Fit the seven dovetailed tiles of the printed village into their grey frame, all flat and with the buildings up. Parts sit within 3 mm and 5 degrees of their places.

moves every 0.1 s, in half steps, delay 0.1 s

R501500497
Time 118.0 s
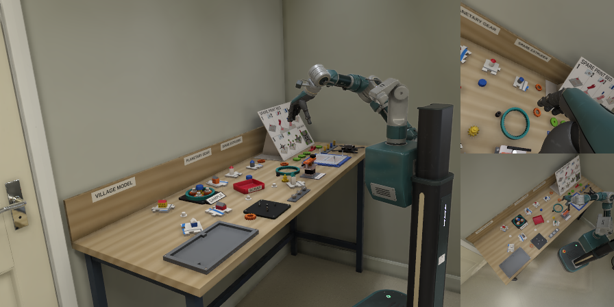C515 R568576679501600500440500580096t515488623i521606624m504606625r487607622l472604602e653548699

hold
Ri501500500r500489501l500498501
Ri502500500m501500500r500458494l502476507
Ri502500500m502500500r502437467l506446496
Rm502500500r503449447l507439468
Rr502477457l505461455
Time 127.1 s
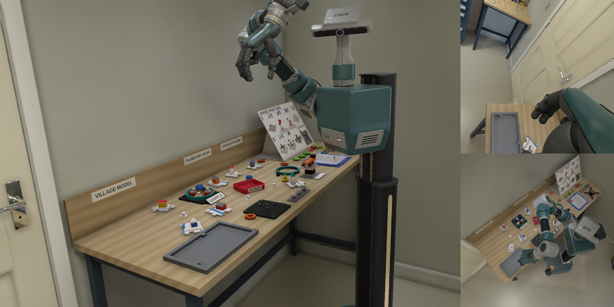C515 R517514520500600501407500463047t515516624i523577625m506578625r490540566l479539560e520486607

hold
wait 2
R503502497497500499500
R505506491495500493500
R509512485490502485500
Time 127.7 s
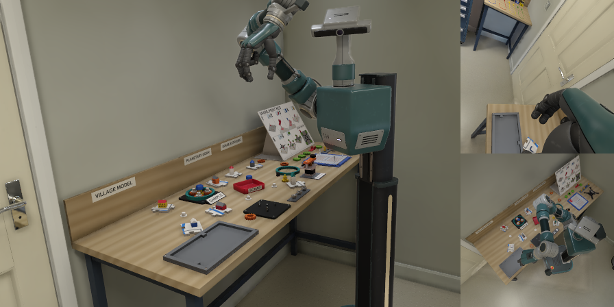C515 R517515519502600499407502463047t515516624i523577625m506578625r490540566l479539560e519487607

R514518477483504479500e482516503
R518522471477506470500e479518506
R521522466472508464500e473526507
R525522462469510454500e466534507
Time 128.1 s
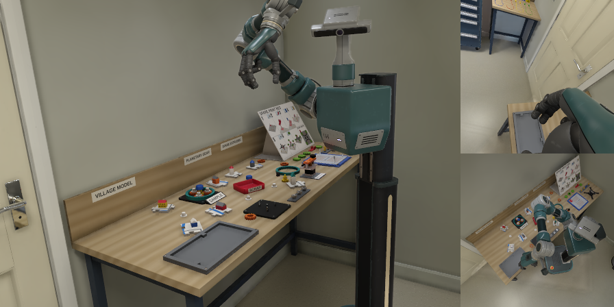C515 R521519512522596483407515466047t515516624i523577625m506578625r490540566l479539560e515491608

R531518459467514444500e463540509
R532512457463518435500e459544510
R532504457464524426500e456550514
R528494458464528416500e456558514
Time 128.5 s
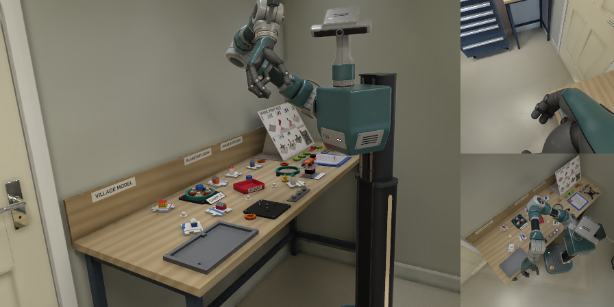C515 R528521502556569455417548470047t515516624i523577625m506578625r490540566l479539560e507500610

R522482459466532406500e455566516
R509472464469536396500e456570518
R492464471473538386500e457576522
R471460477476540378500e460582525
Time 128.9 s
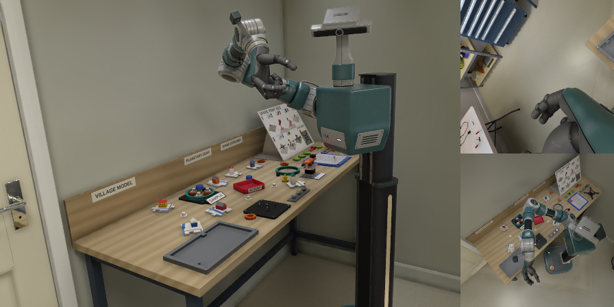C515 R531514494571515431454584471047t515516624i523577625m506578625r490540566l479539560e500510613

R446458485481542369500e464586528
R422466493485540362500e468588528
R398480503487538356500e472594533
R376500514489536351500
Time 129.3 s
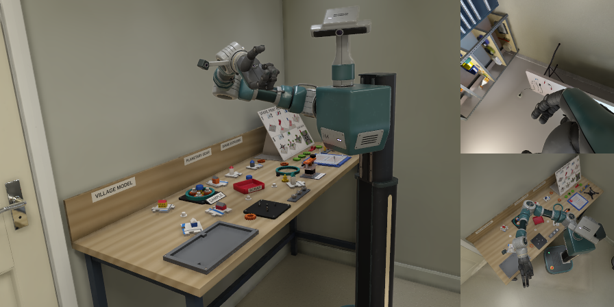C515 R516504491528452417533586462047t515516624i523577625m506578625r490540566l479539560e493526618

R358524523488532349500
R349552533488532347500
R349582542485530346500
R353608553482532350500e504600542
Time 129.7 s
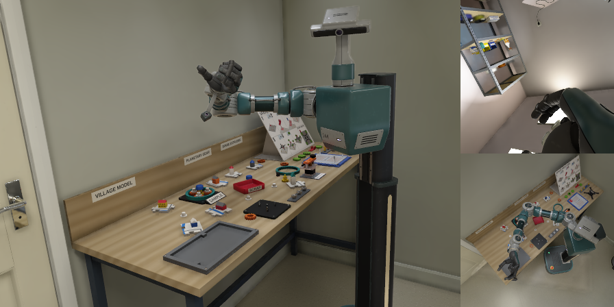C515 R478514498443465425580499440047t515516624i523577625m506578625r490540566l479539560e489550628

R364634564477534354500e509590539
R380652572475536359500e515582542
R397668581473540364500e519578542
R401682596477550373500e521564547
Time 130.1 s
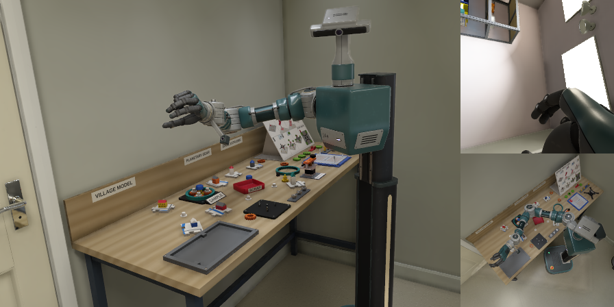C515 R450548514423531445519428433047t515516624i523577625m506578625r490540566l479539560e492567638

R388688628485562388500e522542554
R375678659496570405500e518514560
R381656680504572420500e515496559
R405636685507568432500e516492554
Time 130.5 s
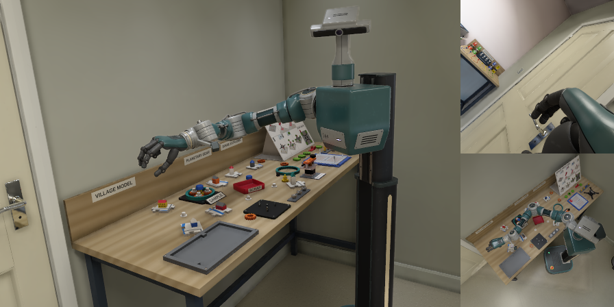C515 R426587547444579474438440450047t515516624i523577625m506578625r490540566l479539560e496572650

R433618680506562441500e516490550
R457602671505558448500e513488542
R477584656505554455500e513490538
R491568637503548460500e513492531
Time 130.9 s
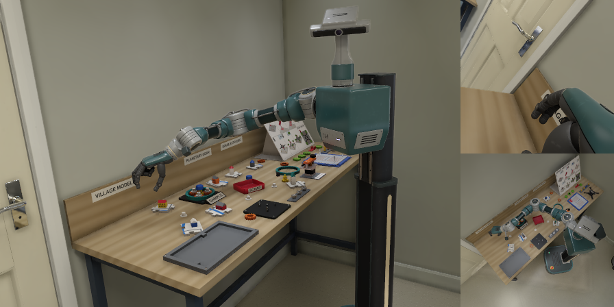C515 R416611584474596495405473483047t515516624i523577625m506578625r490540566l479539560e500570660

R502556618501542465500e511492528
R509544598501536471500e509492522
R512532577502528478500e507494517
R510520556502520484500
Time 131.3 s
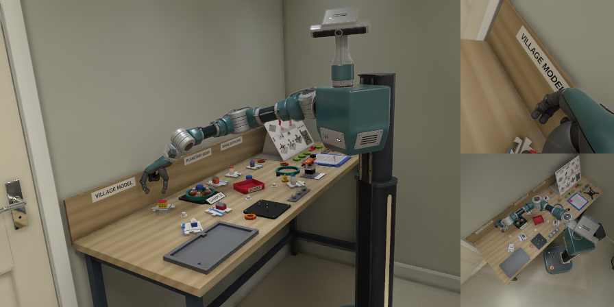C515 R418621605493600499400493507047t515516624i523577625m506578625r490540566l479539560e502569665

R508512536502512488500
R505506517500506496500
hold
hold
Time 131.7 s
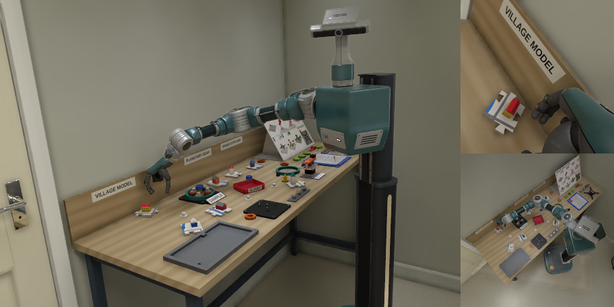C515 R419623612500600500401500515047t515516624i523577625m506578625r490540566l479539560e503569667

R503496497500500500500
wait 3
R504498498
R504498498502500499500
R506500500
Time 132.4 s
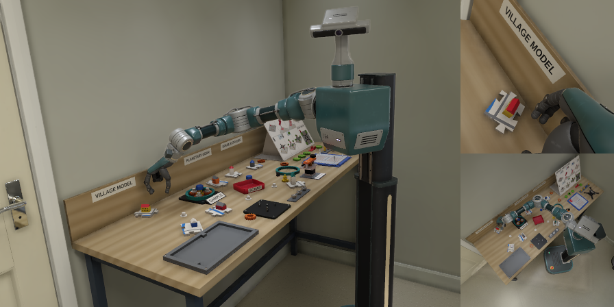C515 R419623611500600500401500515047t515516624i523577625m506578625r490540566l479539560e503569667

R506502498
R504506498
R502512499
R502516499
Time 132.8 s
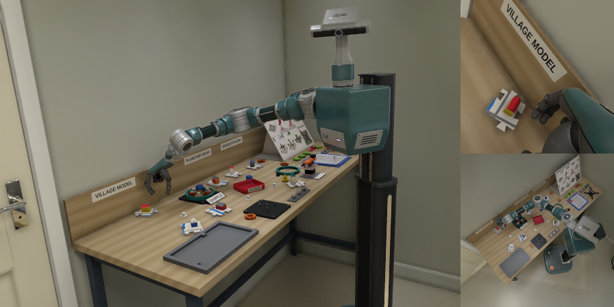C515 R419624611500600500401500515047t515516624i523577625m506578625r490540566l479539560e503569667

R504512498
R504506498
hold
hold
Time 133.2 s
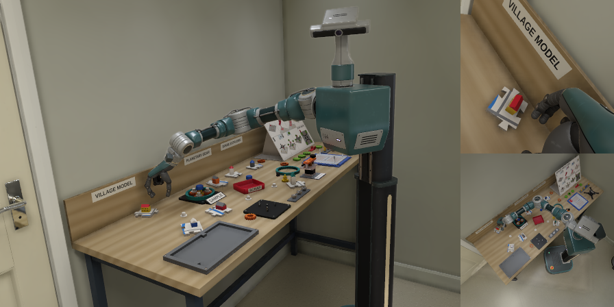C515 R419627611501600500401500515047t515516624i523577625m506578625r490540566l479539560e503570667

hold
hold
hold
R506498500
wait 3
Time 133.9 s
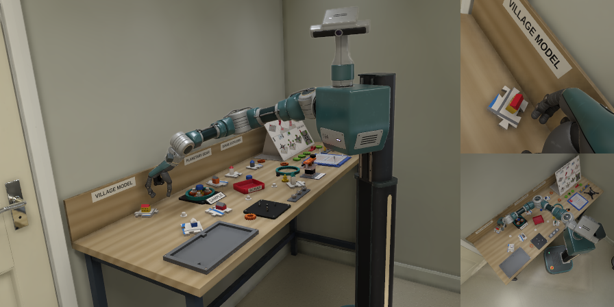C515 R420627611500600500401500515047t515516624i523577625m506578625r490540566l479539560e503570667

R496498495
R489498489
R472498479500502500500
R457500470t500501500i500499500m500498500
R449510465t500505500i500498500r500500499
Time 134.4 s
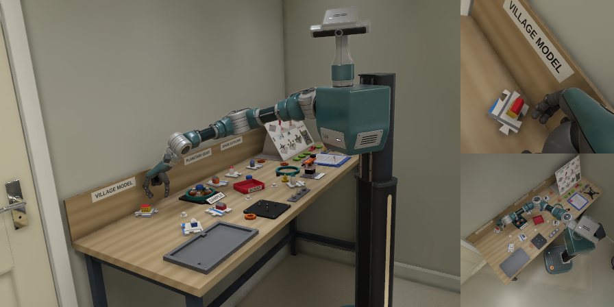C515 R415627609501600500401501516047t515516624i523577625m506578625r490540566l479539560e500571660

R450522466t500503500r500500499
R465532478t500503500i500498500m500499500
R481538490t500509499i500495499m500497499r500500498l500500498e492510464
R492534501t501515497i500492498m500495498r500500497l501500497
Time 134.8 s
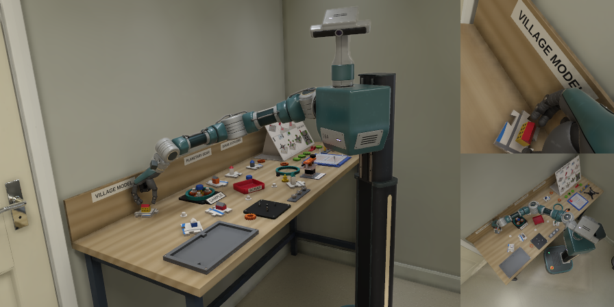C515 R406632602501600500401501516039t515520624i523575625m506573625r490540566l479539560e496573649

R496522506500502500500t501519496i499490498m500493498r500500497
Rt501515496i499492499m500494499r500500497l501501497
Rt501515496i499493499m499493498r500500497
R500508506t500515496m499492498l500500498
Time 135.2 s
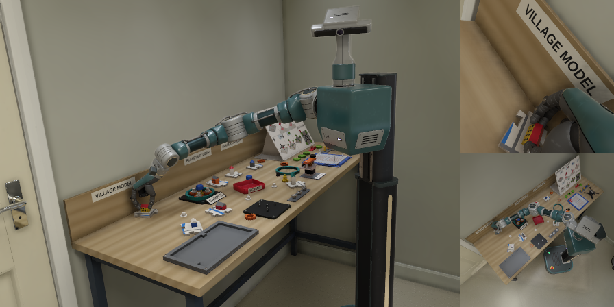C515 R406635601499600500401499516025t516528623i523567624m507569624r490540562l479540556e496574648

Rr500500497l500500498
Rt500516496i500497500l500501498
hold
R501504508r500501498l500501498
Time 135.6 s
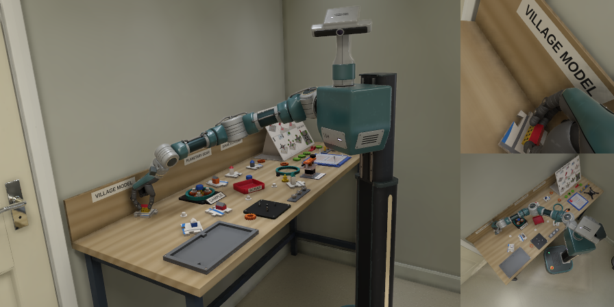C515 R405635601499600500401499516023t516528623i523564624m506569624r490540559l479540553e496574648

R503498507
R504488505
R507476501t499515496r500501499l500501499
R507472497
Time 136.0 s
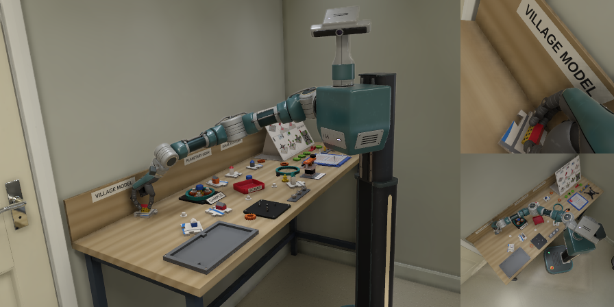C515 R406634601501600501401500516022t517530623i523563624m506570625r490541557l478541552e496573649

R509478496t499516495i500496499m500486495r499501499
R507490497t498512497i500498500m500486496r499501499
Rt498509498i500499500m500487496r499502499
Ri500501500
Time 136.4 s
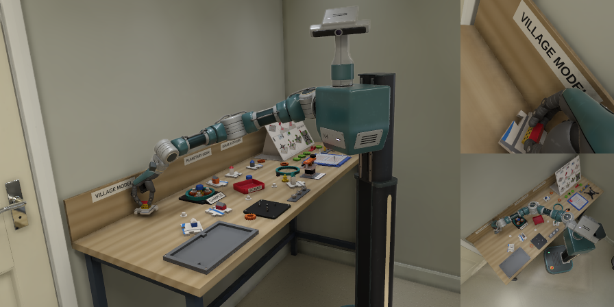C515 R406631601500600500401500517021t517530624i523562624m506570625r490542556l478542551e496572649

Rt498510497i500502500m500489496r500501500
R504496498t497509498i500503501m500490497
R504492498t497505499i500504501m500492498
R507484497500498500500
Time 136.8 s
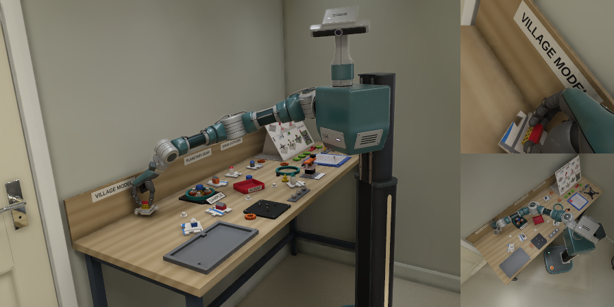C515 R407630601501600500401501517023t516529624i523564624m506570625r490543556l478542551e496572649

R516464487500492500500m500493498
R528448473500486500500t499505499i500499500m501494498r500499501l501499501
R550444454499474503500
R569452437499464503500
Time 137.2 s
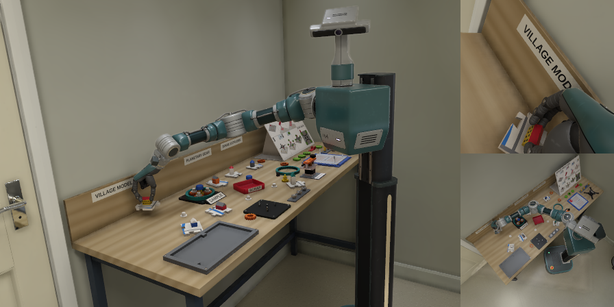C515 R410623597500600500400500509025t514527625i523565625m506569625r490543556l478541551e497570654

R586470424500454500500e509492527
R593488415500450500500t500507498i500499500m499494498e505492517
R598498411500448500500t500509498m499493498e503500507
R599498410499446498500i500498499r500501499l500501499
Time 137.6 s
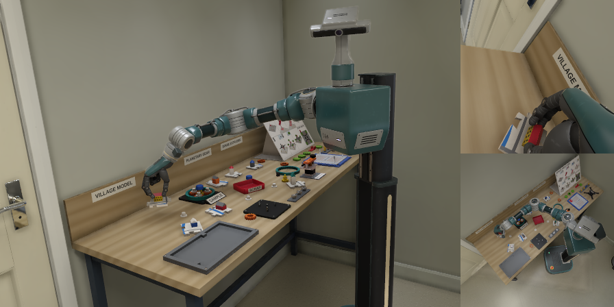C515 R426617583499600500402499481025t514527625i524565625m507569625r490542557l479541552e498568657

R599498410497446499500t500511497i499498499m500492497
R599498410498446501500t500512497m500491497
R598500411498446501500i499498500
R598500411497448499500t500510497i500498500e491504471
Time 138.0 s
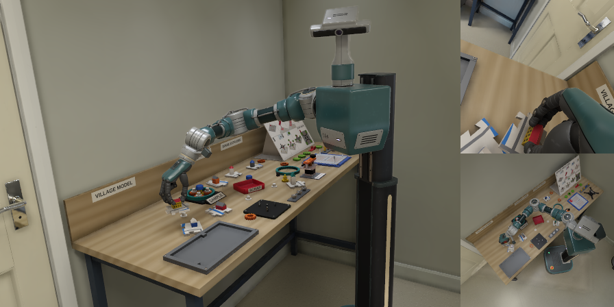C515 R446617564499600499417498444023t515528624i523563624m506569625r490543556l478542551e498570656

R595500414497450499500t500512496i500497499m500490496
R587500422500454500500t500510497i500499499
R571508436500462500500t500508498i500501500m500491497
R552516453497472499500t499509498
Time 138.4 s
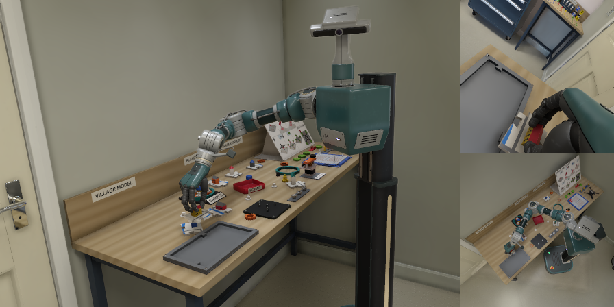C515 R466617547499600498443498418022t515528624i523561624m506569625r490543556l478542551e496571649

R533528474497484499500t499511497i500500501m500490496
R516532487500492500500i500499500
R507526495t499512497
R503514497t499511497
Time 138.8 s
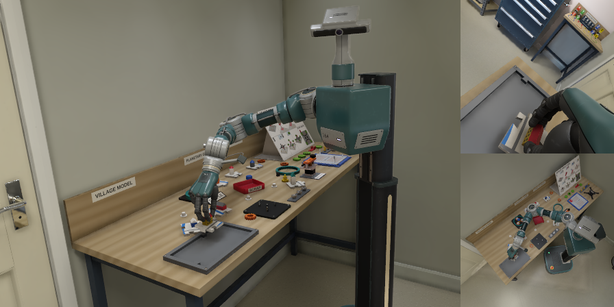C515 R473623540500600497455498411022t515528624i523562624m506569625r490543556l478542551e496575645

hold
R503502501
hold
R502500499
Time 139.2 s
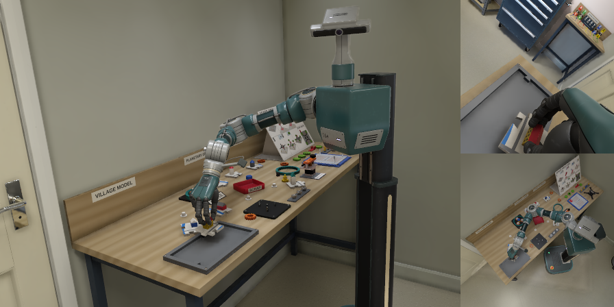C515 R473625540500600497455498411022t515528624i523561624m506569625r490543556l478542551e496576645

hold
hold
R502500499499500498500
R502502499497502499500
R500510500496504495500
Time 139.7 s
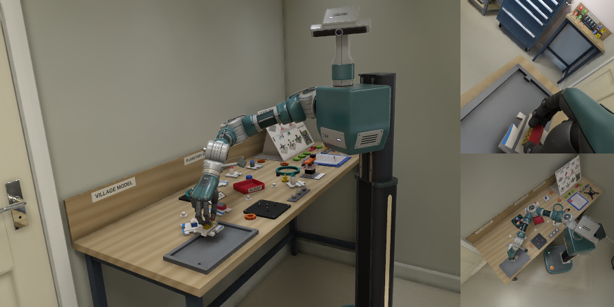C515 R473625540501600497454497411022t515528624i523561624m506569625r490543556l478542551e496576645

R498516501495506493500
R498518501496506495500
R500516500i500501500
R502512499499502498500
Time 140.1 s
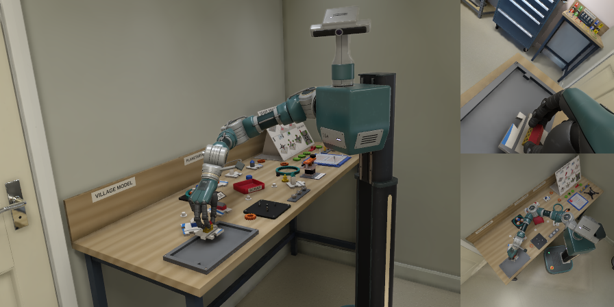C515 R472628540504600494451496413022t515528624i523562624m506569625r490543556l478542551e497578646

R504506498
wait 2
R502500499
Rt499512497m499489496
hold
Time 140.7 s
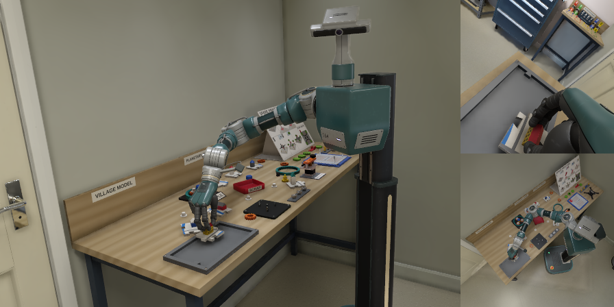C515 R473630540505600494451497413022t515528624i523562624m506569625r490543556l478542551e497579646

hold
R502498499501498502500t498507498i500502501m500492497r500500499
Ri500500501m501492498
R502500499
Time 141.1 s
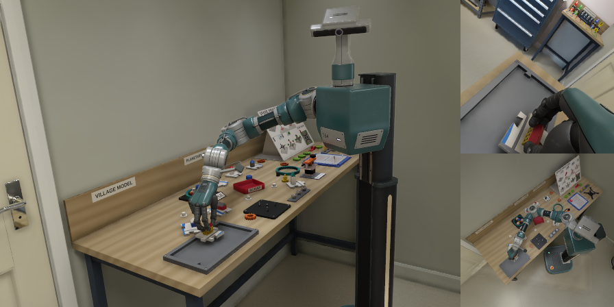C515 R472630540504600494451497413023t515528624i523563624m506569625r490543556l478542551e497579646

R504502498t499507499i500499500
R504504498
Rt500509498m499491497
R502502499
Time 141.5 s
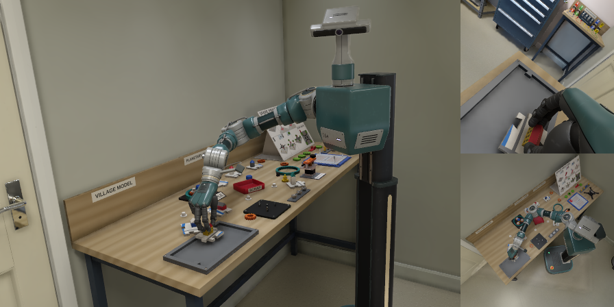C515 R473630540504600494452497413024t515527624i523562625m507569625r490543555l478542551e497579646

R502502499t500506499i500501500m500494498
Rt500504499i500502500m500495498r500500502l500499501
Rt499503499r500499503l501499502
Rm500495499l501499503
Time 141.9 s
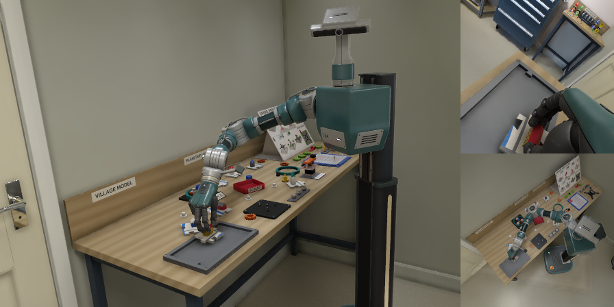C515 R472631540504600494452497413024t515527624i523563625m506569625r490543556l478541551e497579645

Rt499506499m500495499
Rt499508498i500499499m500494498l500500501
Ri500498500m500493498r500501499l500501499
R502500499r500501498l500501498
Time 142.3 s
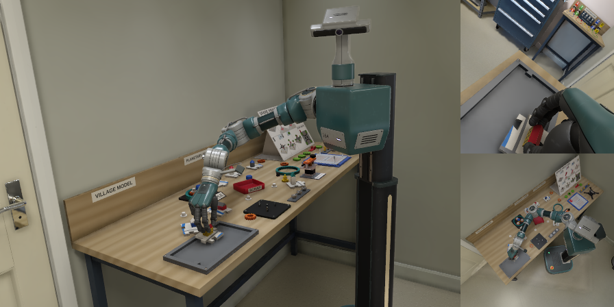C515 R472631540504600494452497413024t515527624i523563624m506569625r490542559l478541553e497579646

R502502499e498496501
Re498496501
hold
hold
